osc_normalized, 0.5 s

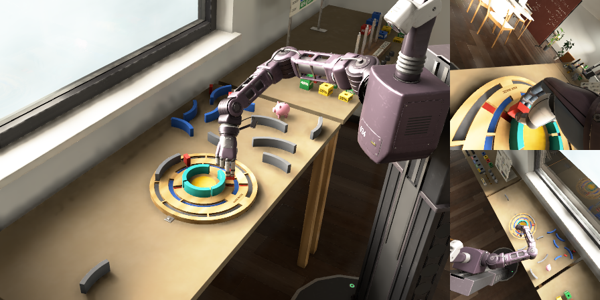R 446 -219 873, 0 1 -100, 32 95 1, 9, tips 12 27 104, 19 48 105, 6 49 105, -8 35 48, -17 32 45. Base. Camera 798 1035 1847, -21 -80 -56, -97 23 3

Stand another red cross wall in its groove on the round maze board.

[0.003, 0.001, -0.168, 0.000, 0.000, 0.000, 1.00, 0.000, 0.000, 0.000, 0.000, 0.000, 0.000, 0.000, 0.000, 0.000, 0.000, 0.000, 0.000, 0.000, 0.000, 0.000, 0.000, 0.000, 0.000]
